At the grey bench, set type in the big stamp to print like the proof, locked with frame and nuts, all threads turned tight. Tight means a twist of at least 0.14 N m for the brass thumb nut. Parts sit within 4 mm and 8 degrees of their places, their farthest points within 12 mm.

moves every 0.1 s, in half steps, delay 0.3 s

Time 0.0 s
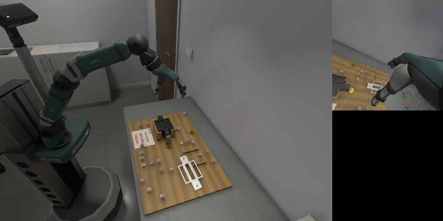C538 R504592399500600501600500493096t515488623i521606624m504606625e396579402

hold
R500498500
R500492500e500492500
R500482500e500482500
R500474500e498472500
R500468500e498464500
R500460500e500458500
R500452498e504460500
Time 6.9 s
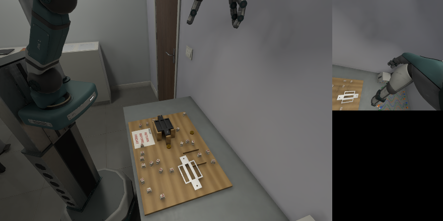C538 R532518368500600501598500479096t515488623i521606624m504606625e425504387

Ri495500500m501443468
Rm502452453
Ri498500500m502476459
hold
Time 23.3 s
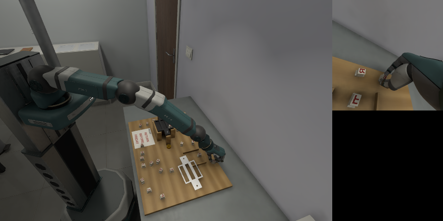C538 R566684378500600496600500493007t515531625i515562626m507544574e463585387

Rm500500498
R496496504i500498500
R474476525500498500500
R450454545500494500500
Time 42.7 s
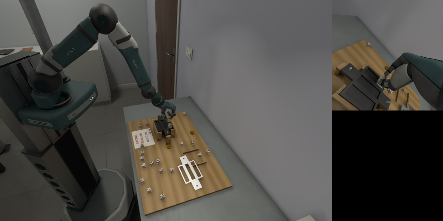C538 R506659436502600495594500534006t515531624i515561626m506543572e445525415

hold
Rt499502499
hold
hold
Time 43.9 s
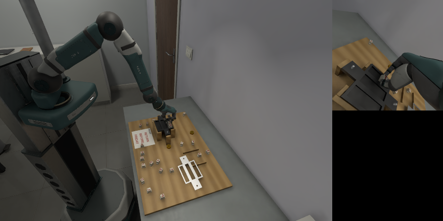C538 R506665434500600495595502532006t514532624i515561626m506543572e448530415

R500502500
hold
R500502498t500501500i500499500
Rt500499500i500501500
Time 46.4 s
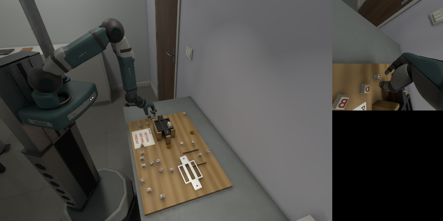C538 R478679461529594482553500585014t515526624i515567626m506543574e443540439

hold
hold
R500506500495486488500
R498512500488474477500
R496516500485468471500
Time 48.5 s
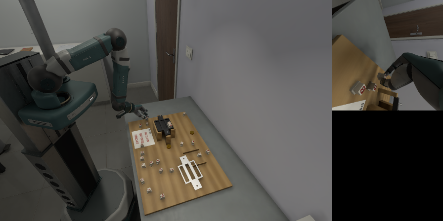C538 R463680460565576489516500599003t515534624i515560626m506544572e441551449

R498506502510538547500
R506498503517550555500
R506498503521556552500
R506498501524560546500
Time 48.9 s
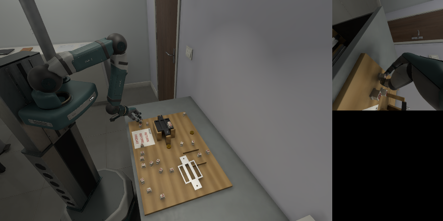C538 R456684460554583488522499598003t514534624i516560626m506544572e440551450

R506498497528562540500
R506500497531564535500
R506502495533564531500
R503502494537564527500
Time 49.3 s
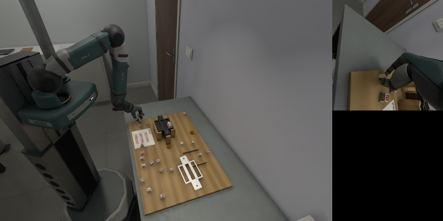C538 R456685460516598489560499580003t514534624i516560626m506544572e441544446

R501502494542564520500t502502500
R499504494546562516500
R497506492549558513500
R497506492555556509500
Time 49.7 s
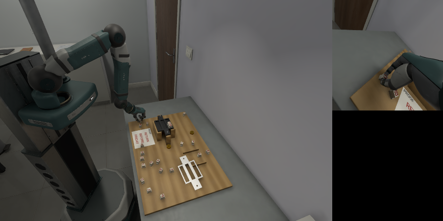C538 R456685460494599513590500543003t514534624i516560626m506544572e443546444

R497506492557548503500i500498499
R497506494538530500500t500501500i500499500
Rt500499500i500501500
R500500500t500497500i500504500
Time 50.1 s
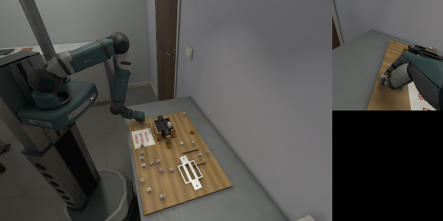C538 R455685461497589545600500507003t516533625i516559626m506544572e446554444

Rt500495500i500505500
Rt499492500i499508500m500500501
Rt499495500i499506500m500500502
hold
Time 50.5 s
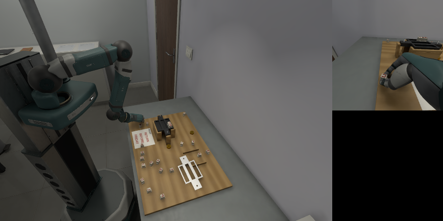C538 R455686461504580560600500493006t516532625i516561626m506544572e448562444

Ri500501500
Rm500500501
hold
hold
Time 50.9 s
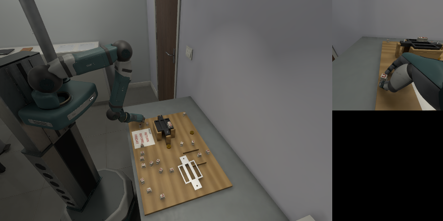C538 R455686461504580560600500493015t515526625i515568626m506544574e448562444

R503494506472476499500
R505490512443450495500
R503488514435436490500
R501488512440430486500
R499490512446426479500
R497492510451424474500
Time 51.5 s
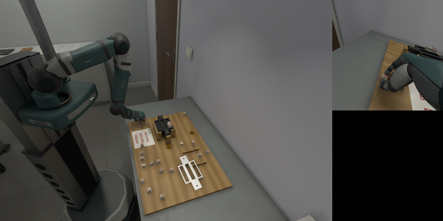C538 R456685461495593537599499517015t515526625i515568626m506544574e446553444

R493496509459424468500
R491500509464424461500
R488502505468426455500
R488504503471428448500
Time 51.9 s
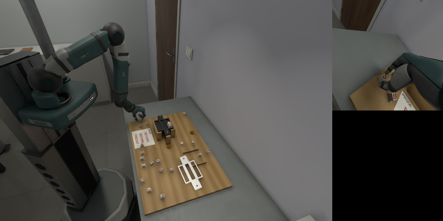C538 R456683462506600494571499571015t515526625i515568626m506544574e440543446

R488508499478434440500
R488508499484442437500t500506500i500493500
R492506499490466459500
R496502498497488484500t500506500i500493500
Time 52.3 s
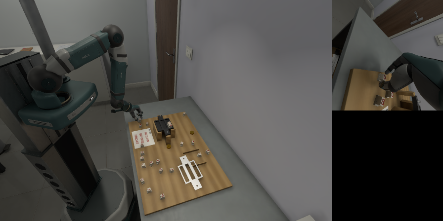C538 R455684462542590487531500595015t515526625i515568626m506544574e439546450

Rt500505500i501494500
Rt500505500
R500500500500500500500t500502499i501496499m500500499
R500500500500502504500m500500498
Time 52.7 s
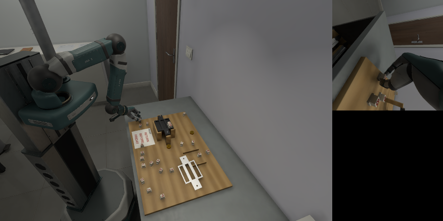C538 R455684462565576493510500600007t515531625i515561626m506544574e439556454

R502500500504516522500
R504498502508532539500m500500498
R506498503512542547500
R506498503514546545500
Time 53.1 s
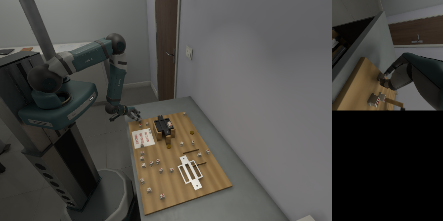C538 R454684462559580491514500599006t515531625i516560626m506544573e439554453

R506498501516548541500
R506498499519550536500
R504500498523552532500
R504500498525554530500i500498499
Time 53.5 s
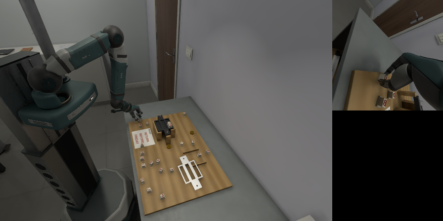C538 R454684463527595486546500589006t515531624i516559626m506544572e439545449

R504500498527554528500t500501500i500499500
R504500498526548522500t500499500i500501500
R502498498513526511500t500496500i500503500
R500498498500502502500t501503499i500496499m500500502
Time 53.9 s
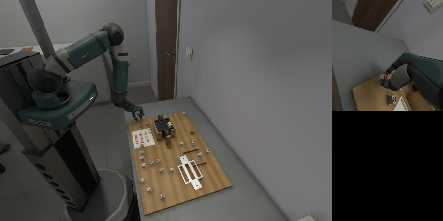C538 R454684463501600499576500565006t515531624i516560626m506544572e440544447

R500498500496494498500m500500501
hold
Rm500500499
R506494497
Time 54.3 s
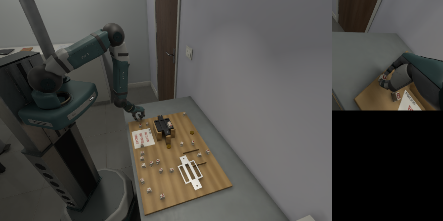C538 R454684463497600504582500557006t515530624i516559626m506544573e440544446

R537464483500510500500m500500499
R571434465502520500500
R592424455502524500500
R600426450500526500500
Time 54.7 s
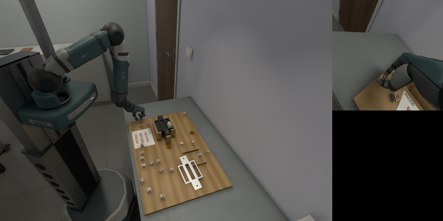C538 R455683462497600503582501557006t515530624i516559626m506544572e440543446

R602426450500524500500
R602430450500524500500
R605452446500524500500
R609480446500522500500
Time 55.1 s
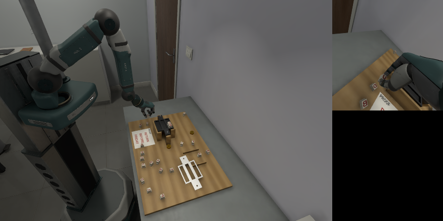C538 R477665452498600505592500539006t515530624i516559626m507544572e440526428

R598504451500518500500
R579514460500514500500
R544516474
R515514489500502498500
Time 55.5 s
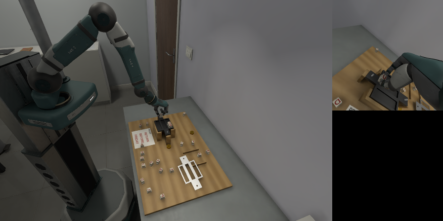C538 R499660442498600506597501524006t515530624i516559626m507544572e443525419

R502508496
R500504498
hold
hold
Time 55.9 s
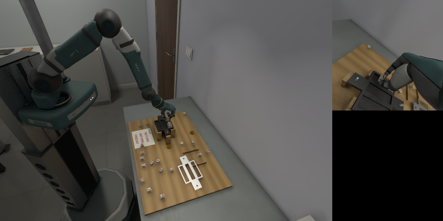C538 R505662439498600506598500521006t515530624i516559626m507544572e447528417

R503504494494490497500
R505508489487482493500
R503512492489486495500
R502514496
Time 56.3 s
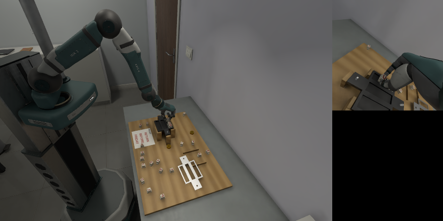C538 R505663439499600504597500523006t515530624i516559626m507544572e447529417

R500510498
hold
R500500500
hold
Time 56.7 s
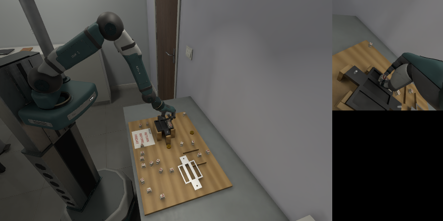C538 R506665437502600499596499529006t515530624i516559626m507544572e448531417

hold
R500502500
R500504500t499503500
Rt500501500i500499500
Rt500499500i500501500
R500500498t501497500i500503500
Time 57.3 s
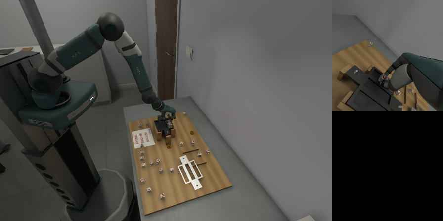C538 R506666437502600499596499529006t515530624i516559626m507544572e449531417

hold
Rt500498500
Rt500502500i499503500m500500501
Rm500500502
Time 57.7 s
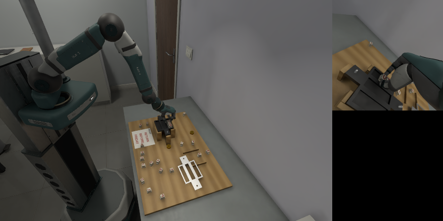C538 R506666437502600499596499529009t515528625i516560626m507544572e449531417

hold
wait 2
R500486500
R493472495t500497500i500504500
R464468461492496499500
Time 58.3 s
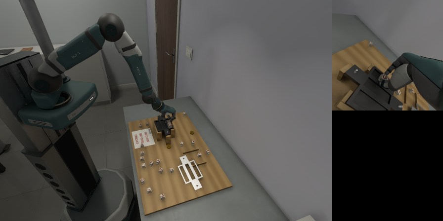C538 R506666437502600499596499529009t515530625i515564626m507544574e449531417

R431478426485490495500
R415498406481490494500
R411518404481490494500
R413538404480492496500
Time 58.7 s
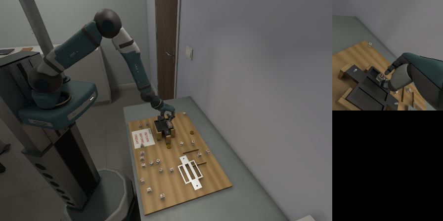C538 R501661432503600495595499531013t515527625i515567626m507544574e445524413

R417550407482496496500
R421556411481498494500
R428556416481498494500
R439550429485500495500
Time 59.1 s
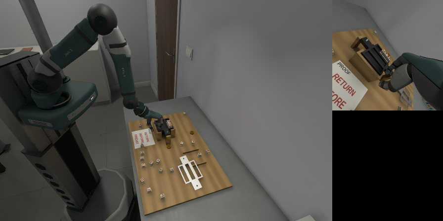C538 R482666412508598482593499538014t515527625i515567626m507544574e448527405

R453540444488502497500
R477528464
R500518480498502500500
R507508491500502500500
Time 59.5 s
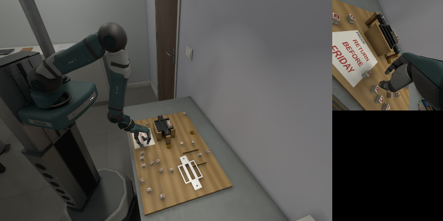C538 R468677396512595471593500538014t515527625i515567626m507544574e456541395

hold
hold
R504508498
R506516495500502500500
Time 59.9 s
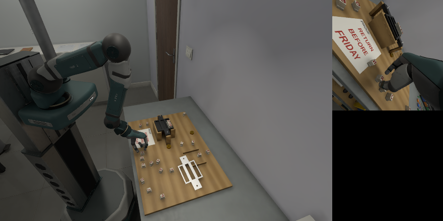C538 R467680392512594469593500537014t515527625i515567626m507544574e457543393

R506518495
R506516495t500507500i500493500
R504510498
Ri501493500
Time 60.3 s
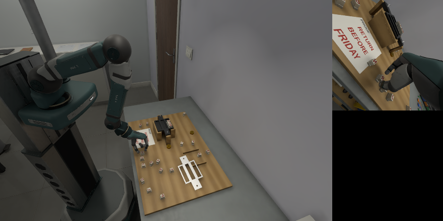C538 R468682391512594469593500536014t515527625i515567626m507544574e458546393

Rt500506500i501494500
Rt500502499i501496499
Rm500500499
R500502498502504500500m500500498
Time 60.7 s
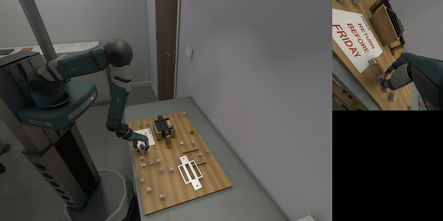C538 R469684391512594469593500536006t515532625i515561626m507544574e459547392

R502502498515518505500
R502500498527536508500i500498499
R502500496533546507500
R502500496535548505500t501502500
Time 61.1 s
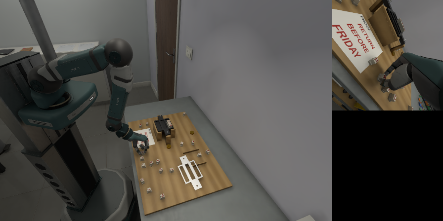C538 R469684391511595470594500533006t515532624i516560626m507544573e459547392

R502500496534548501500t500501500i500499500
R502500496530544499500t500498500i500502500
Rt500496500i500504500
R500500500500502500500t500503499i500498499m500500502
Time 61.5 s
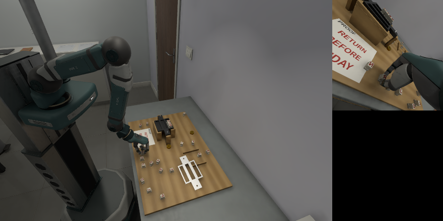C538 R469684391500600492600500501006t515531625i516560625m507544572e458545389

R500500500496494500500i500496499m500500501
Rt500505499m500499500
Rt501501500i499500500m500500501
R502494504500498500500i500499500m499500500
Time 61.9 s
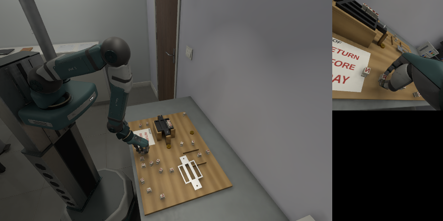C538 R469684391500600501599500488008t515530624i516561625m507544573e458545388

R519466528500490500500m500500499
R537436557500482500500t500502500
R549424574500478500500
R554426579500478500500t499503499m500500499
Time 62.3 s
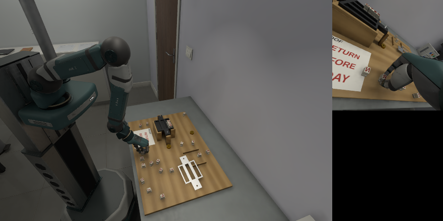C538 R469683392500600501599500489007t515531624i515561625m506544573e457542391

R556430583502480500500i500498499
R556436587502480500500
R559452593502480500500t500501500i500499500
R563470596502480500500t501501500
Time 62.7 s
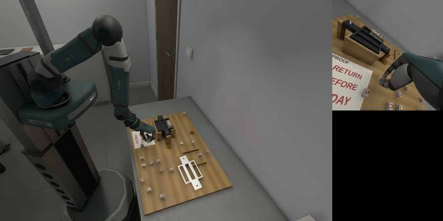C538 R480668407500600501600500505006t515532624i515561625m507544572e447525402

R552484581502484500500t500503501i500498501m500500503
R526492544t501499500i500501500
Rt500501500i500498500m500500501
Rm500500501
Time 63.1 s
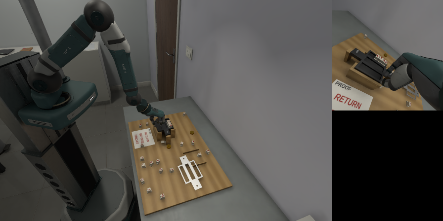C538 R493659426500600501598500519003t515534624i516559625m507544572e442521411

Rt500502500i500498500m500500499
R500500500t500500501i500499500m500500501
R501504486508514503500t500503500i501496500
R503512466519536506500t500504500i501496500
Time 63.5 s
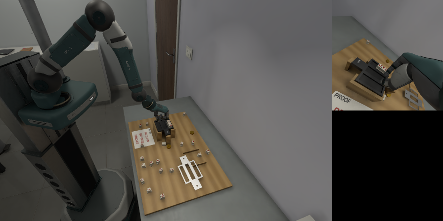C538 R495658429500600502598500521000t515535624i516557625m507543574e442521412

R502516454525548508500t500505500i501495500
R501518452527550506500t500504500i500496500
R499518452526550504500t500504500
R499518450528550501500t500502499i500497499m500500499
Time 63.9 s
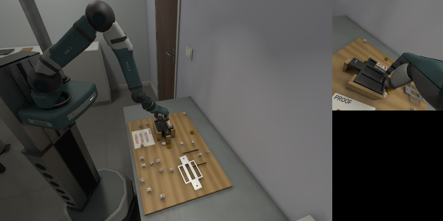C538 R495660425498599511600502505000t515538624i517554626m507544575e444523409

R499520450528550499500t500503499i501496499m500500498
R497526452528548495500
R496536462524540494500m500500498
R497548472518528494500
